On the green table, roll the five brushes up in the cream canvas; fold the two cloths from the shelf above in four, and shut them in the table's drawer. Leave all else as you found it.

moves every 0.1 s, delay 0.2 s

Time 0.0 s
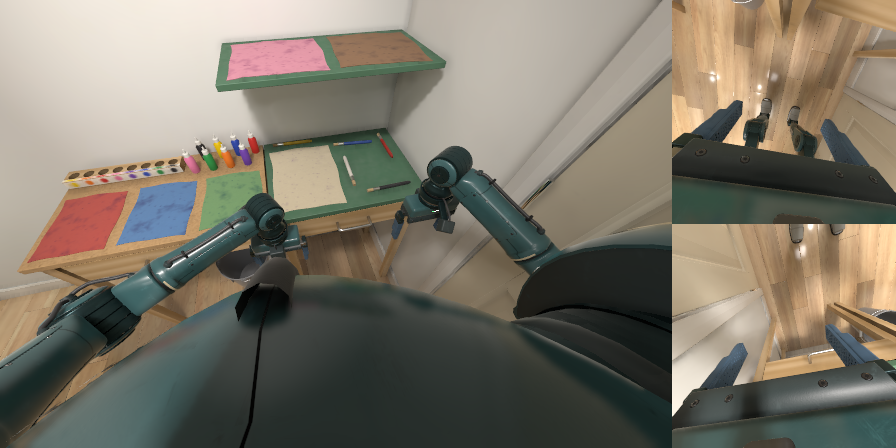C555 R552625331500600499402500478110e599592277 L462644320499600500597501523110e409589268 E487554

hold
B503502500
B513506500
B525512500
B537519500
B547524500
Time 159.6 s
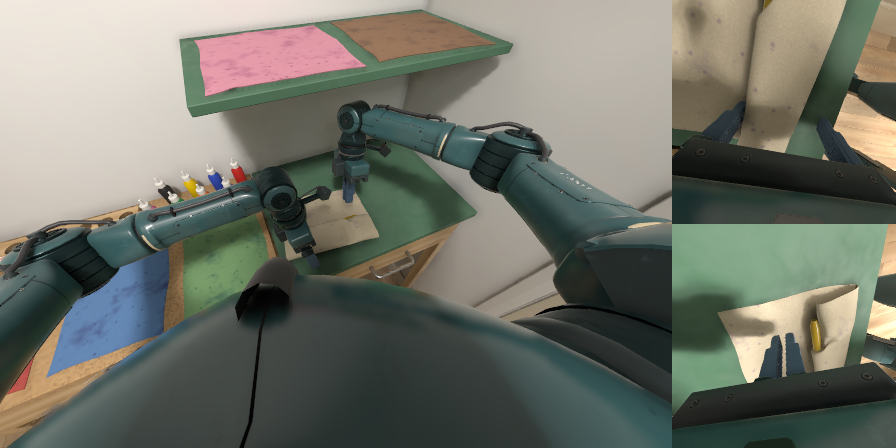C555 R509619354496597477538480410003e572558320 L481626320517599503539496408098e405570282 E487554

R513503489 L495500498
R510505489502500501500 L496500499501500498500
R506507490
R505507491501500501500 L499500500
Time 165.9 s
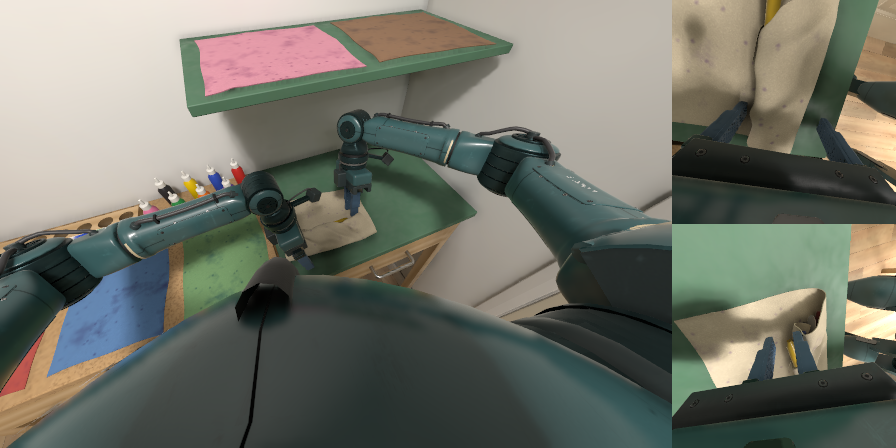C555 R509619345501595468537470412027e570559320 L478626319521598504539496408098e402571279 E487554

R494498497498500498500
R496499497499500498500
R497500498499500499500
hold
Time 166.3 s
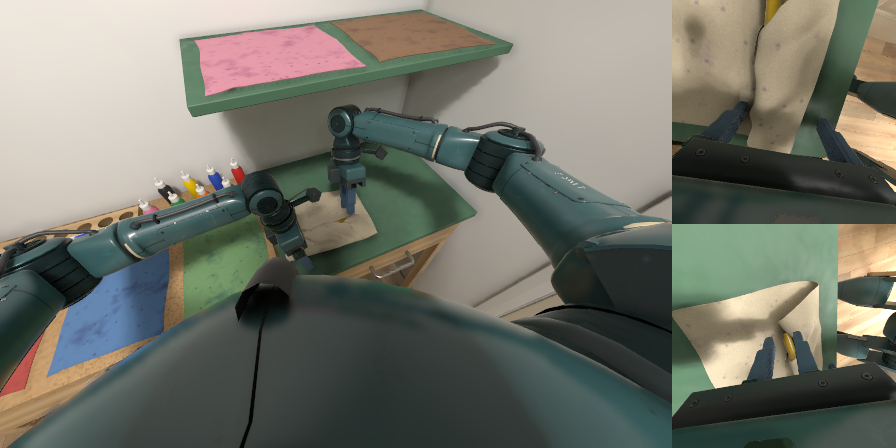C555 R507617344505593463537463414027e565558322 L478626319521598504539496408098e402571279 E487554

hold
hold
R499501500
R498502499499499499500
R497502497499499499497
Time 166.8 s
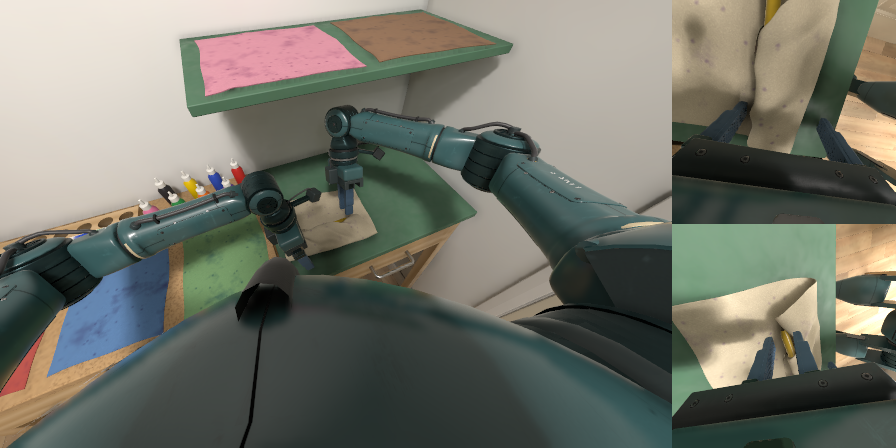C555 R506617343506592462536462415027e564558322 L478626319521598504539496408098e402571279 E487554

R496503497499499499500
R496503497499499499500
R496503497498499499500
R496503496
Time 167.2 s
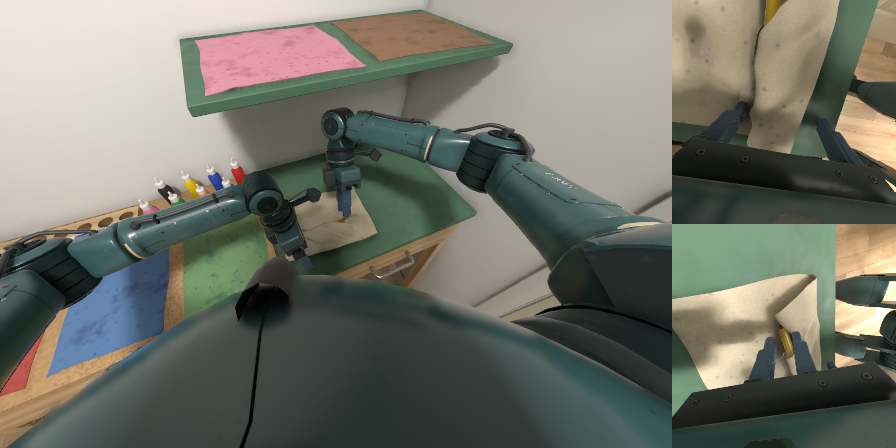C555 R504618342508592461537460416024e562559322 L478626319521598504539496408098e402571279 E487554

R497504497499499500500
R497504497499499500500
R497504497499499499500
R498504497
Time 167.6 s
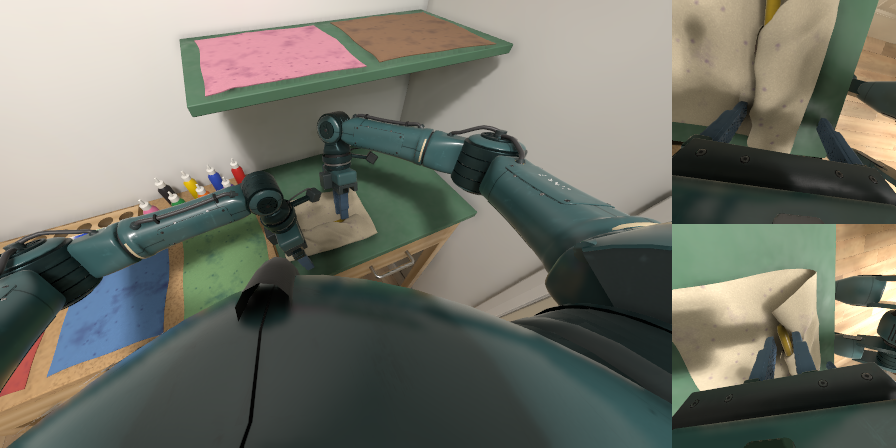C555 R503620341509591459538459417024e560560322 L478626319521598504539496408098e402571279 E487554

R499505497
R500506497
R500506498
R500505498
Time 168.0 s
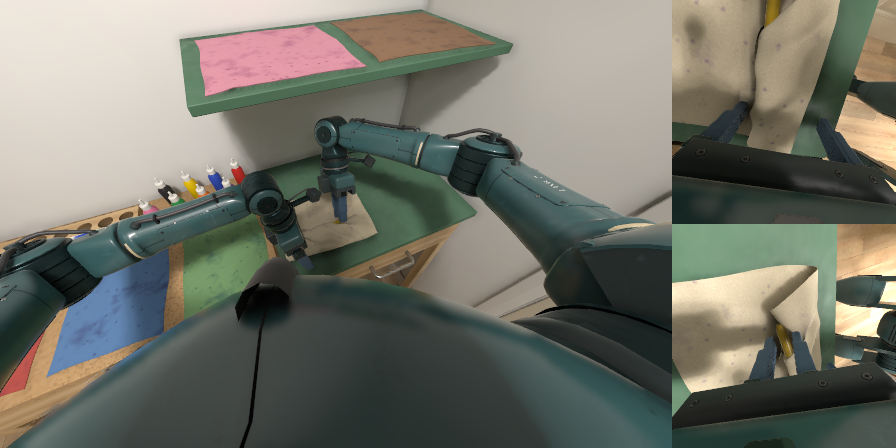C555 R502622339510590459538458418024e559561321 L478626319521598504539496408098e402571279 E487554

R500505498
R501506498
R501505498
R501504498
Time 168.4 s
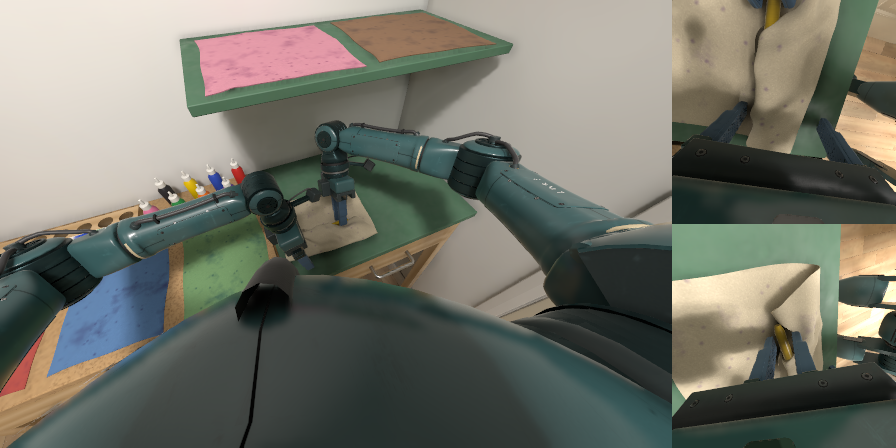C555 R502624338510590459538458418024e559562321 L478626319521598504539496408098e402571279 E487554

hold
hold
hold
hold
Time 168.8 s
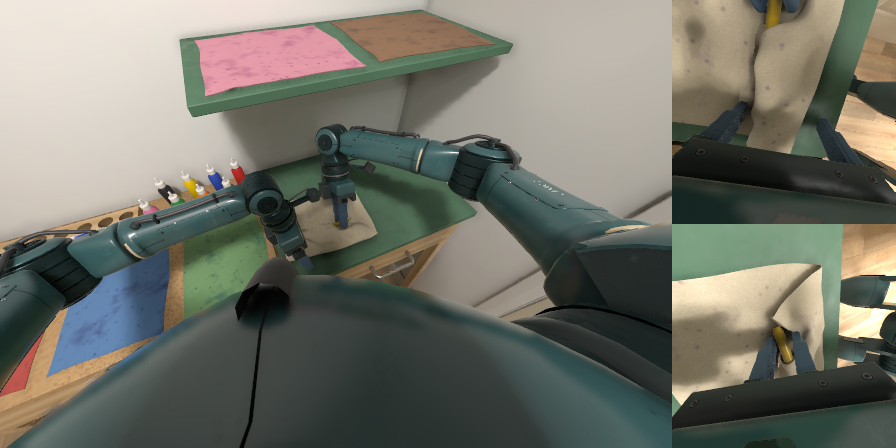C555 R503625338510590459538458418024e560563321 L478626319521598504539496408098e402571279 E487554

hold
hold
hold
hold
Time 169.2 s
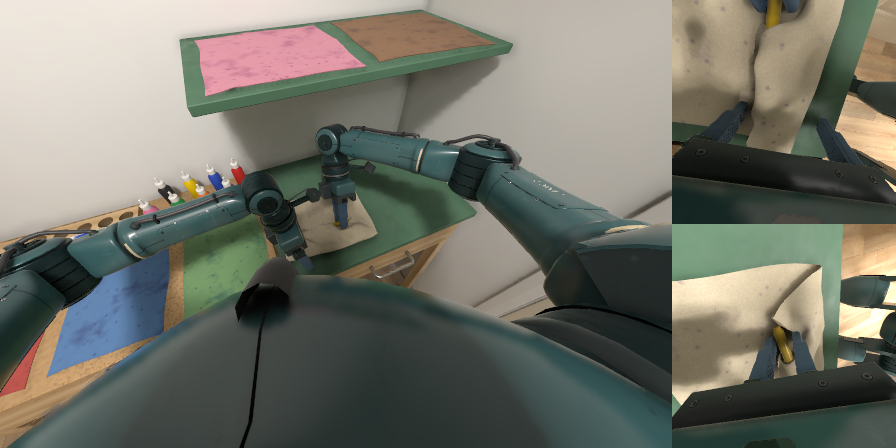C555 R503625338510590459538458418024e560563321 L478626319521598504539496408098e402571279 E487554

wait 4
R500501500499500500496
hold
R499500500500500500496
hold
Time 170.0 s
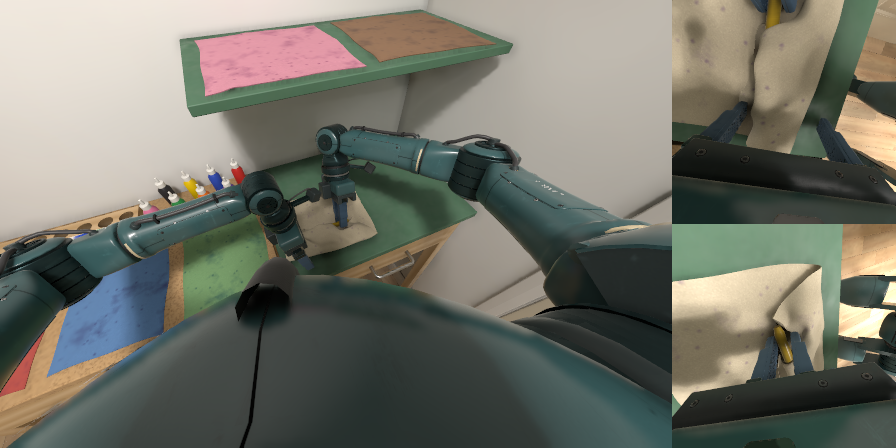C555 R503625338510590458538457418020e559563321 L478626319521598504539496408098e402571279 E487554

R500500500500500500496
hold
R500501500500500500496
hold
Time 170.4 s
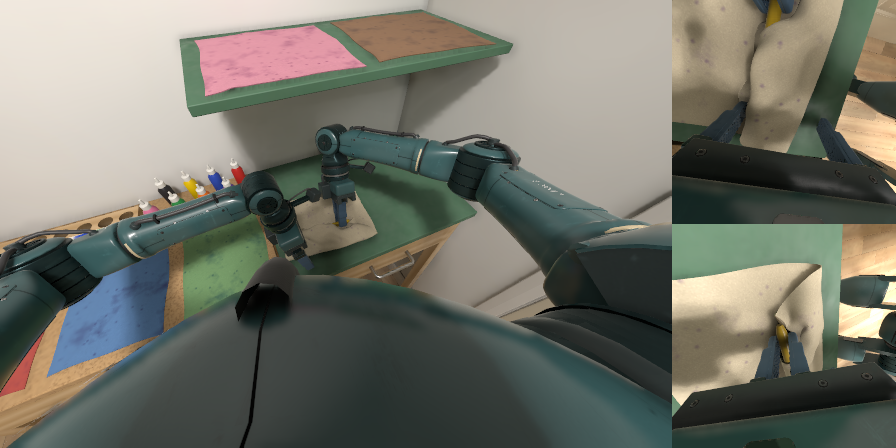C555 R503625338510590458538457418014e559563321 L478626319521598504539496408098e402571279 E487554

R500500500500500500496
hold
hold
hold
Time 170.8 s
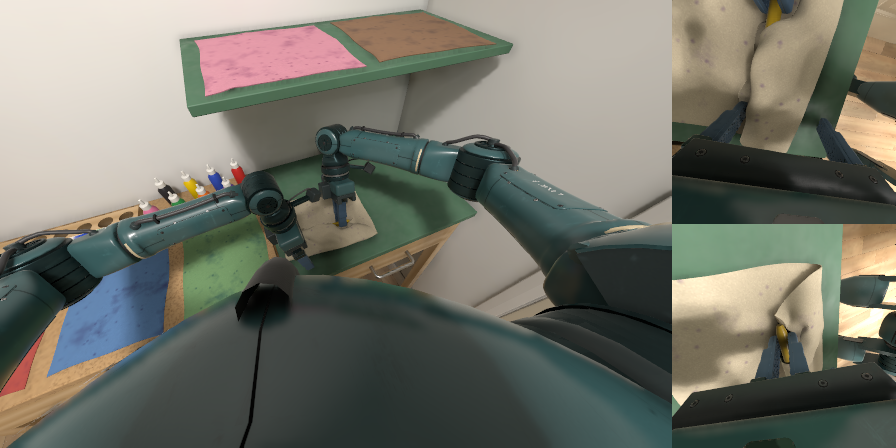C555 R503625338510590458538457418013e560563321 L478626319521598504539496408098e402571279 E487554

hold
hold
hold
hold
hold
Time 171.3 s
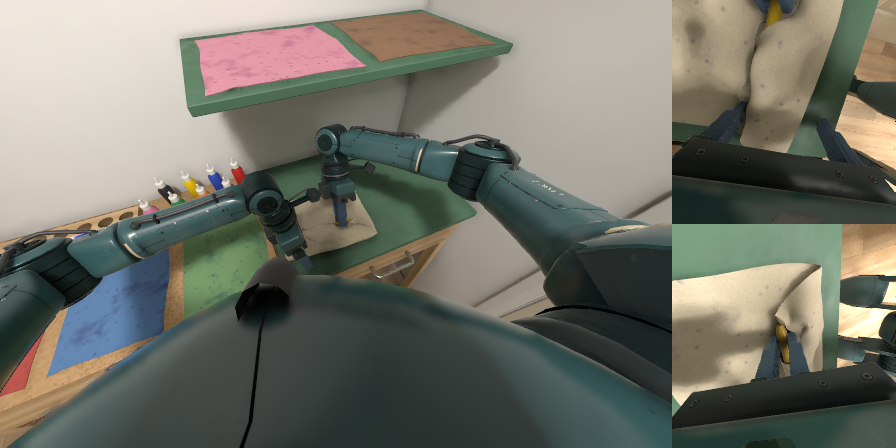C555 R503625338510590458538457418013e560563321 L478626319521598504539496408098e402571279 E487554

hold
hold
R501500501
R502500502
R503500502
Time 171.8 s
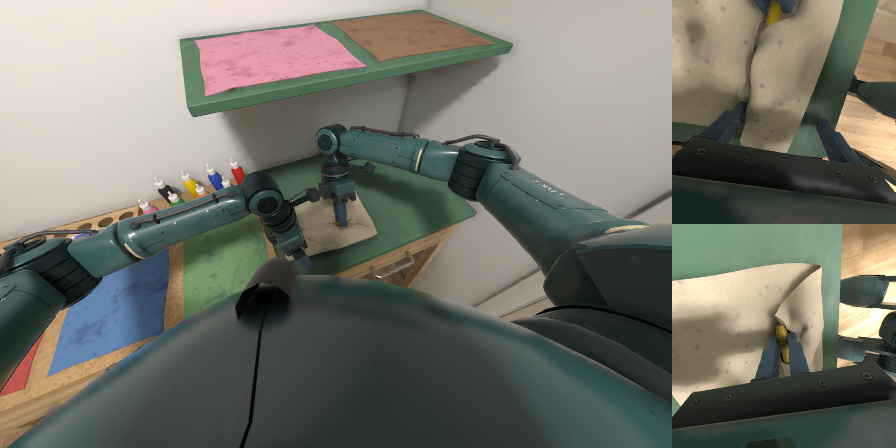C555 R503625338510590458538457418013e560563321 L478626319521598504539496408098e402571279 E487554

R504501502
R505501502
R505500503
R505500503
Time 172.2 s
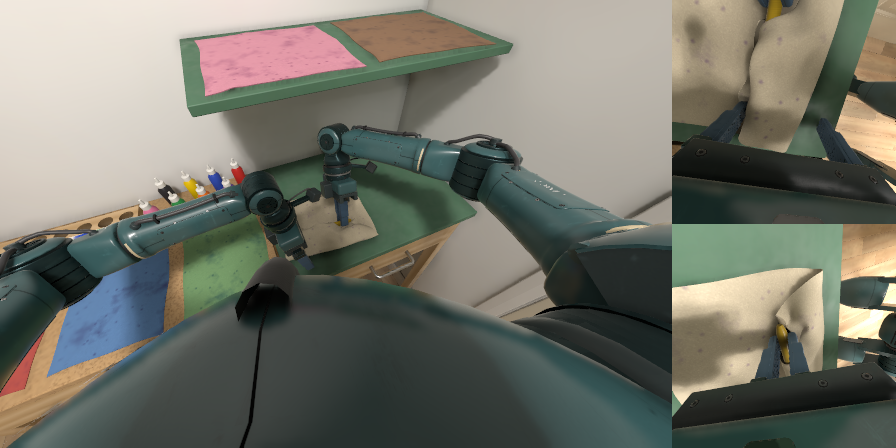C555 R504625339510590458538457418013e561563321 L478626319521598504539496408098e402571279 E487554

R505500503
R505500502
R504500502
hold
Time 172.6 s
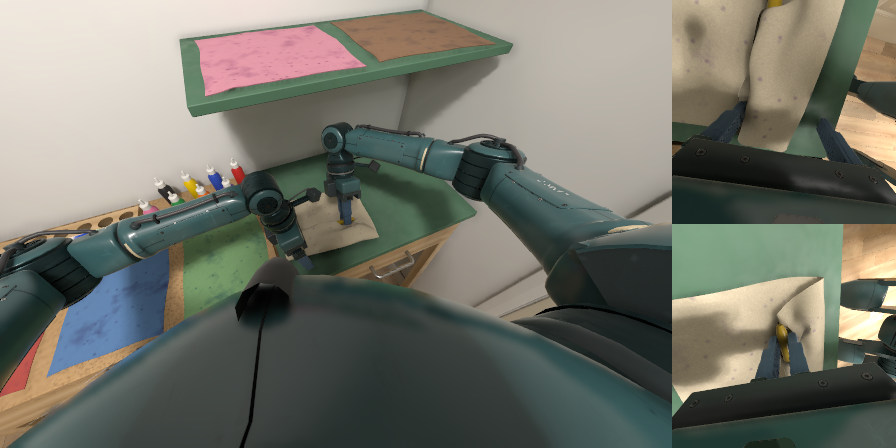C555 R506625340510590458538457418013e562562321 L478626319521598504539496408098e402571279 E487554

R501500501
hold
hold
hold
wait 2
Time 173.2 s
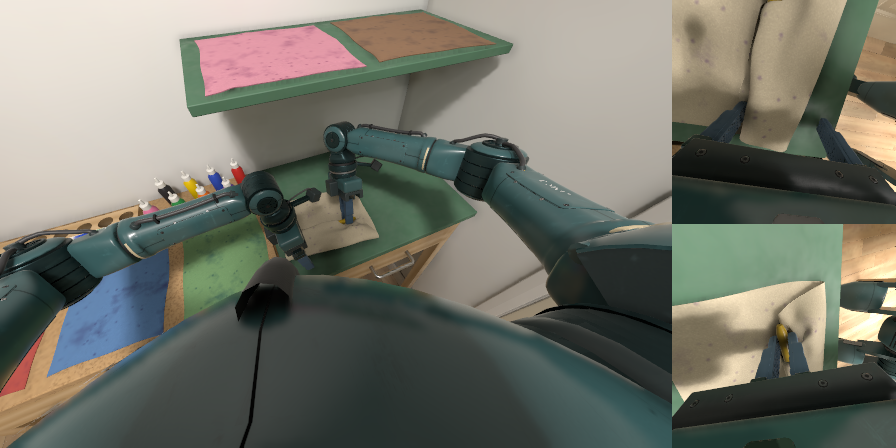C555 R507625340510590458538457418013e562562321 L478626319521598504539496408098e402571279 E487554

hold
hold
hold
hold
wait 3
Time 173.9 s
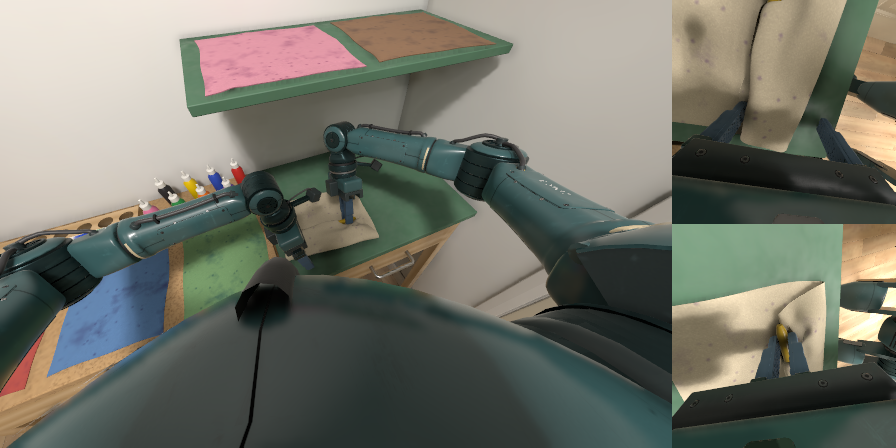C555 R507625340510590458538457418013e562562321 L478626319521598504539496408098e402571279 E487554

hold
hold
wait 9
R500500500500500500490
hold
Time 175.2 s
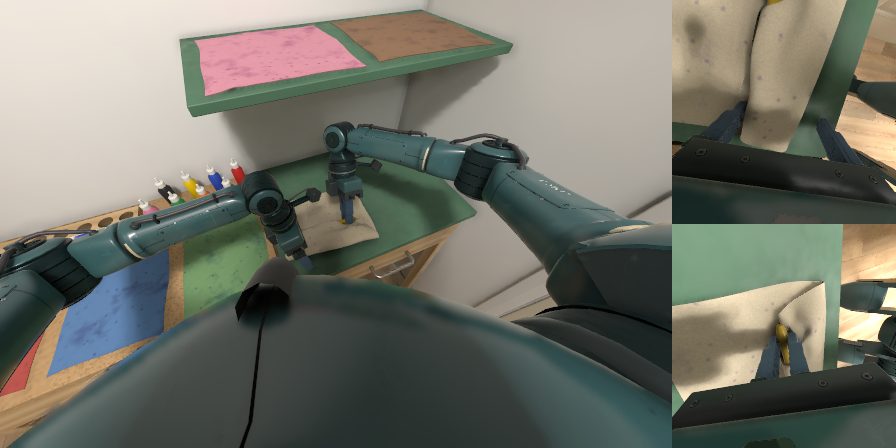C555 R507625340510590458538457418013e562562321 L478626319521598504539496408098e402571279 E487554

hold
hold
R500500500500500500510
hold
R500500501500500500504
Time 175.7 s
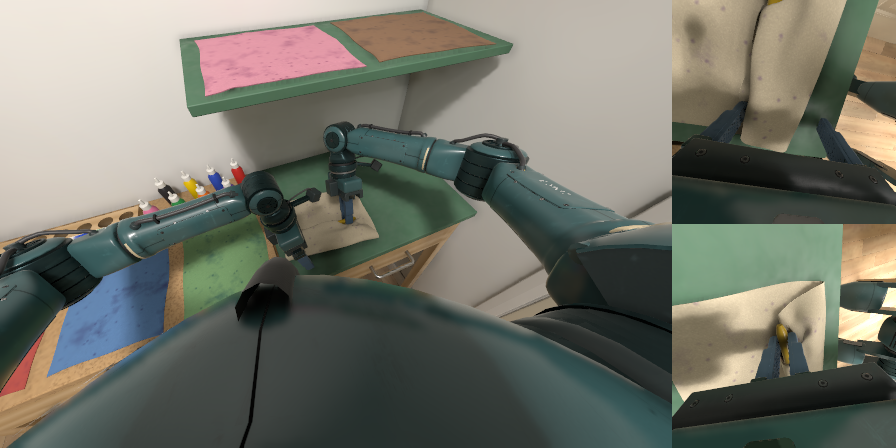C555 R507625340510590458538457418013e562562321 L478626319521598504539496408098e402571279 E487554

R500499501
R500495503
R499490505
R499487506499502500503
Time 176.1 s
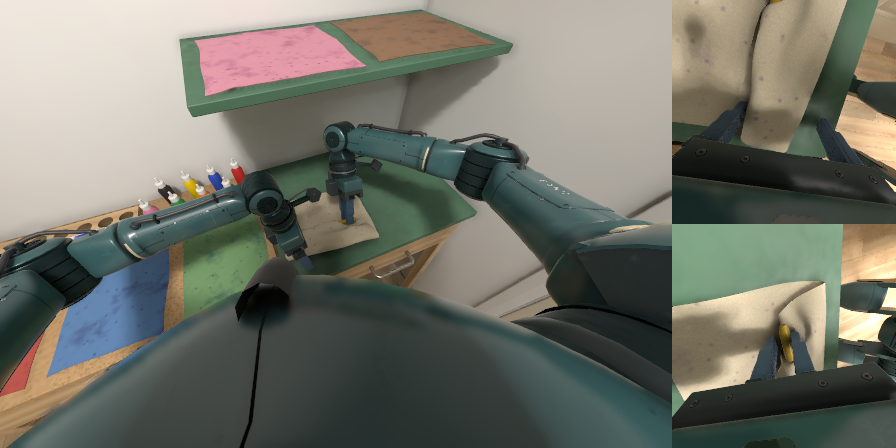C555 R507624340510590458538457418021e562562321 L478626319521598504539496408098e402571279 E487554

R500487507498505500500
R504490507497509500500
R507495506496512499500
R508499504495515499500
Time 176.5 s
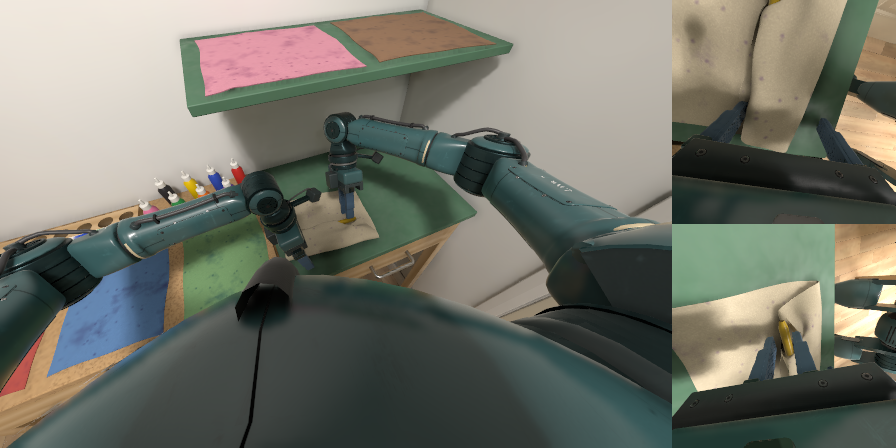C555 R507619343508589456534456417024e562560322 L478626319521598504539496408098e402571279 E487554

R508500504494516499500e507499499
R509500504494517499500
R508501504494517499500
R508502503494517500500
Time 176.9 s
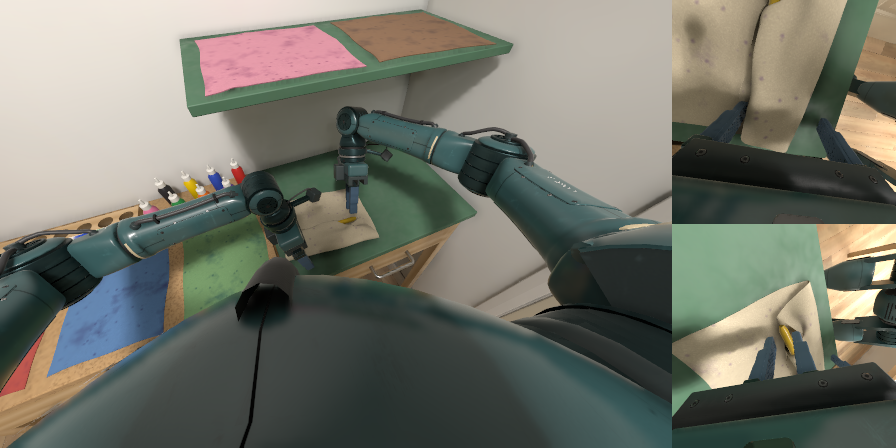C555 R510618345500586449518450415024e564560321 L478626319521598504539496408098e402571279 E487554

R509501504495516500500
R509501504494516499500
R508501505494516499500
R508501505494516499500
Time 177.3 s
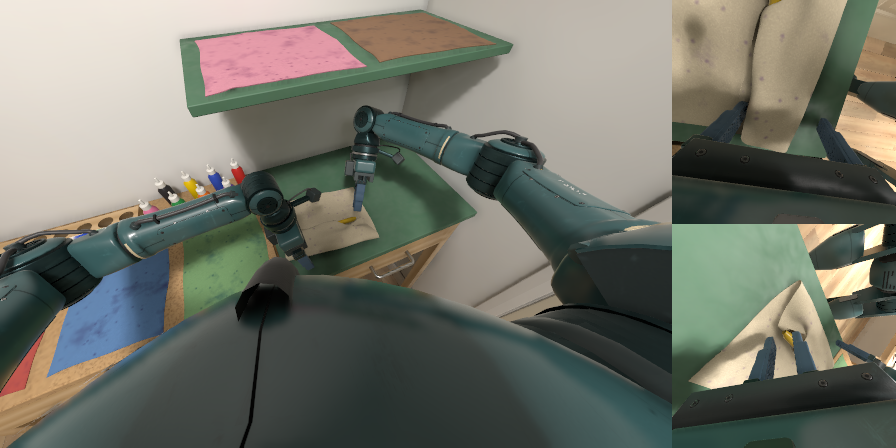C555 R514619346486581443494442418024e569562320 L478626319521598504539496408098e402571279 E487554

R508501504494517499500
R508501504494516499500
R508500505495515499500
R506500505496513499500
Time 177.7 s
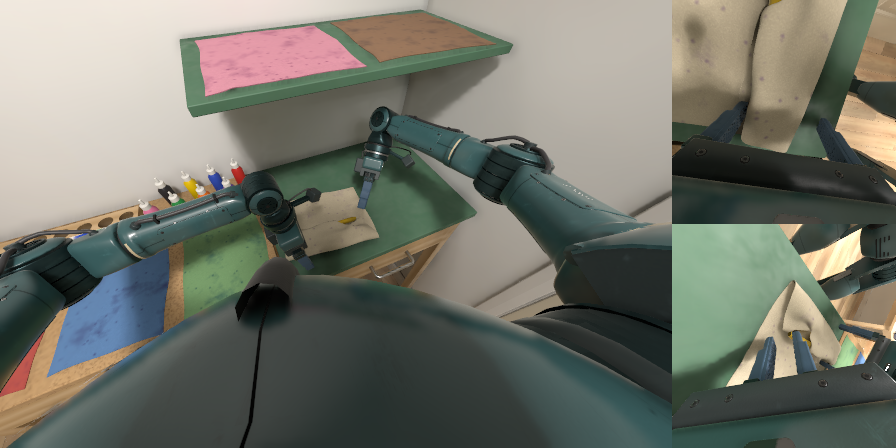C555 R518619348474576441474436428024e573563318 L478626319521598504539496408098e402571279 E487554

R505501503497510500500
R502501502498505500500
hold
R500500500
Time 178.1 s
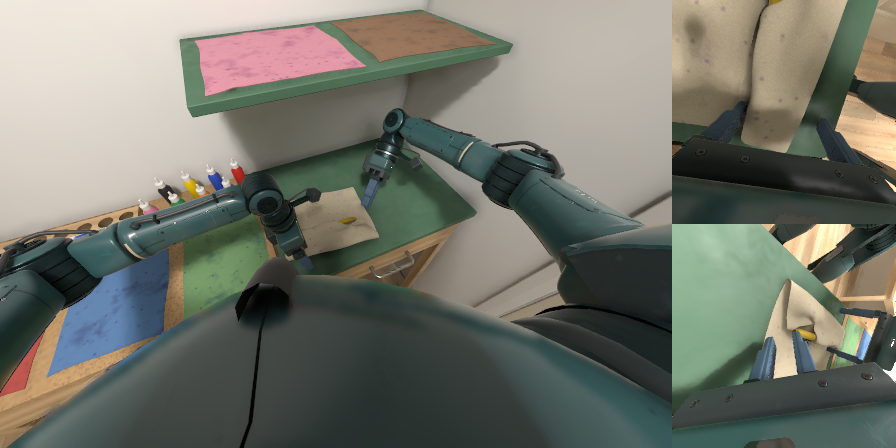C555 R520619350465574442463432437024e575564317 L478626319521598504539496408098e402571279 E487554

R500500500500500500500
hold
R500500499500501500500
R501501496500502500500
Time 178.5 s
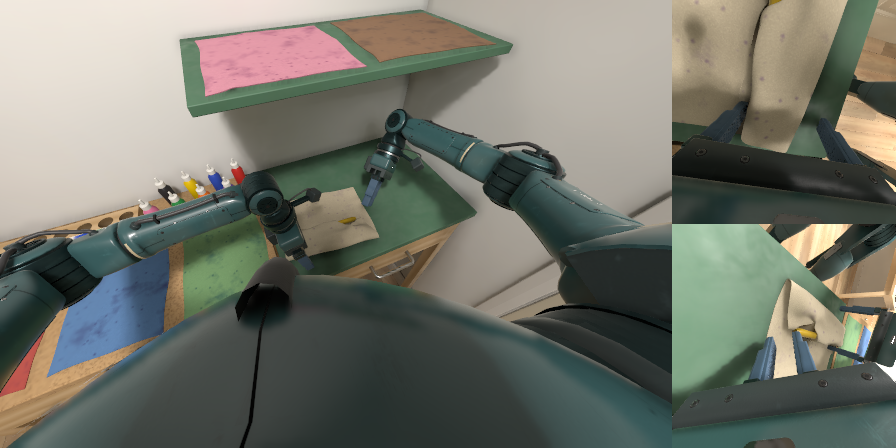C555 R520619350464573442462432438024e575564317 L478626319521598504539496408098e402571279 E487554

R502501495500503500500
R501502495499503501500
R501501495499503501500
R501502495
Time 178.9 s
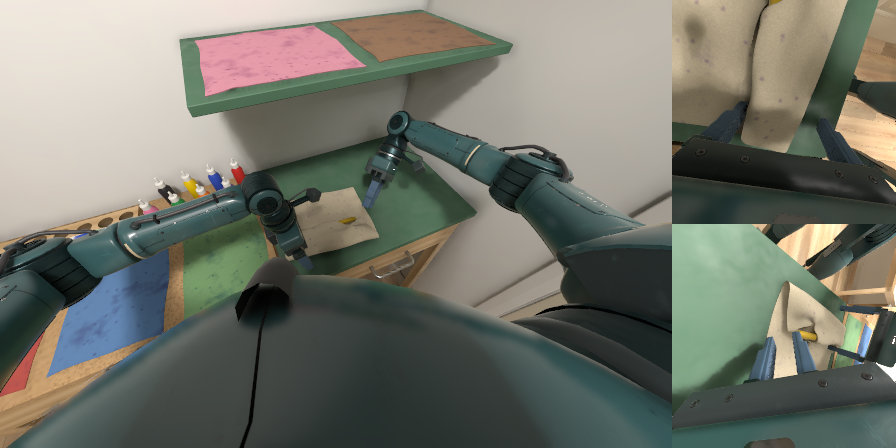C555 R520619348462573443460432439024e578565316 L478626319521598504539496408098e402571279 E487554

R501502495500503500500
R501502495499503500500
R501501495499503500500e509498497
R501501495500503501503
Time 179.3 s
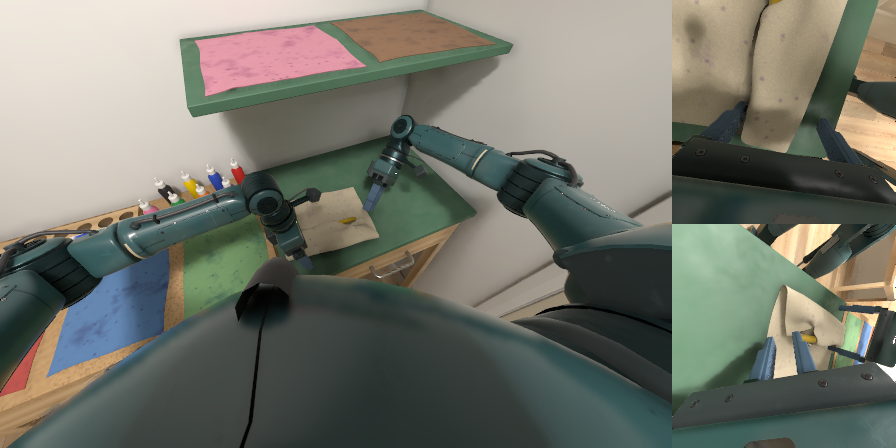C555 R521620346459572444458431442024e582566314 L478626319521598504539496408098e402571279 E487554

R501501495500503501500
R501502495499503500500
R501501495499503500500 L500502500
R500501494499503501500
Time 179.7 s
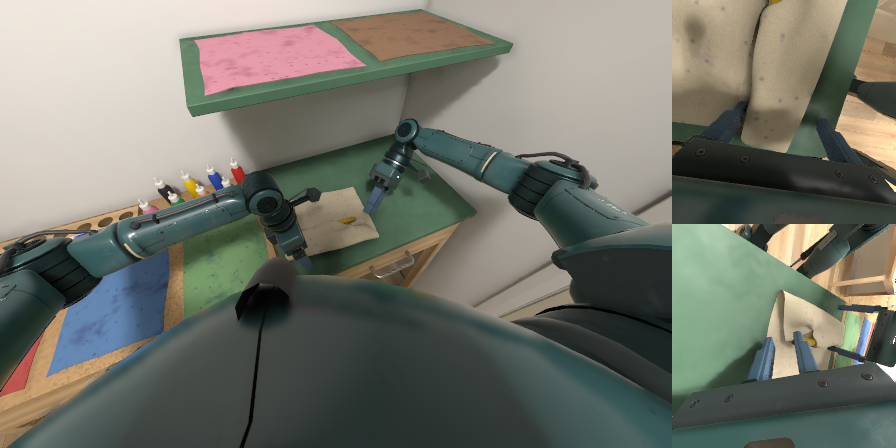C555 R521620344457572446456430443027e585566312 L478626319521598504539496408098e402571279 E487554

R500502495499503501500
R501502495
R500502495500502500500
R499503495500502500500
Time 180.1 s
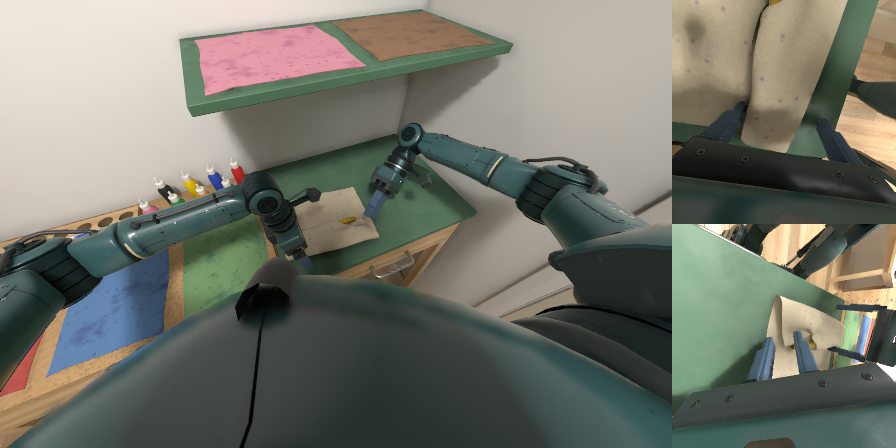C555 R521621341454571447454429446027e589567310 L478626319521598504539496408098e402571279 E487554

R499503496
R498503496500501500500
R497502497
R496502496
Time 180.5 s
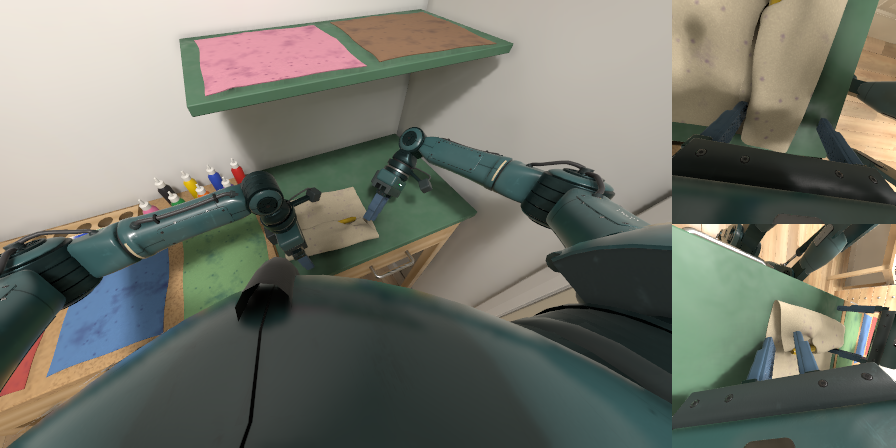C555 R521622340453571448453429447027e590567309 L478626319521598504539496408098e402571279 E487554

R496501496
R496501496
R497500497
R497500497
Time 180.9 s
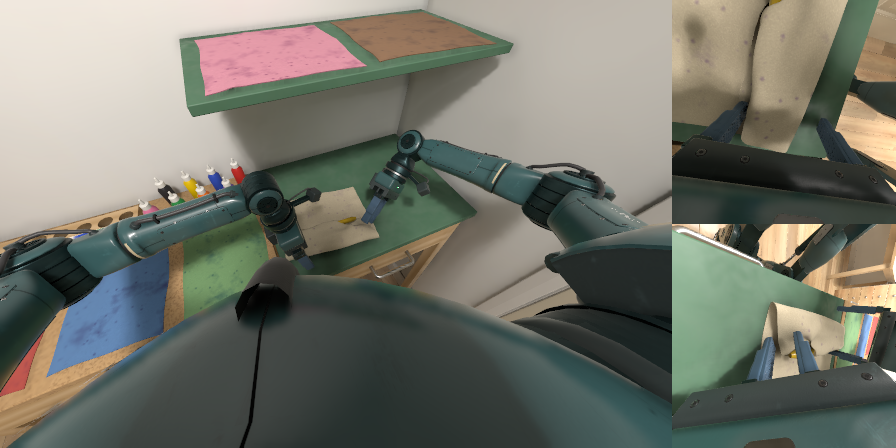C555 R519623338453571448452430447027e591568308 L478626319521598504539496408098e402571279 E487554

R497500497
R498501498
R499500499
hold
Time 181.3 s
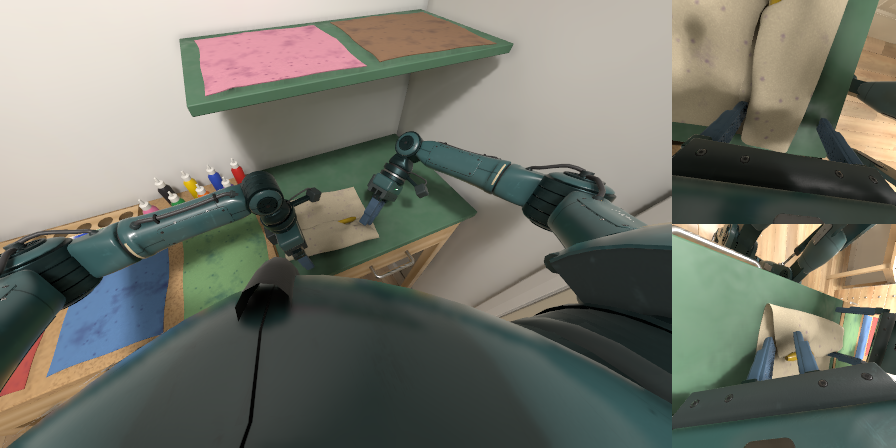C555 R518623337453571448452430447027e591568308 L478626319521598504539496408098e402571279 E487554

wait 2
R500501500
R501501499500502500500
R502501499500505500500
R504501498499506500500
R505501498499506500500
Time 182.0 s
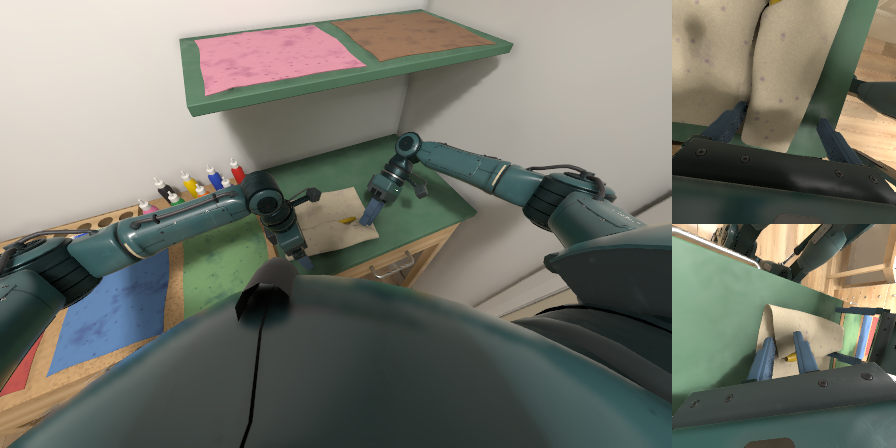C555 R518623336452571448452430448027e592568308 L478626319521598504539496408098e402571279 E487554

R504501497500506500500
R504502497500505500500
R503502496500503500500
R500500500500500500500
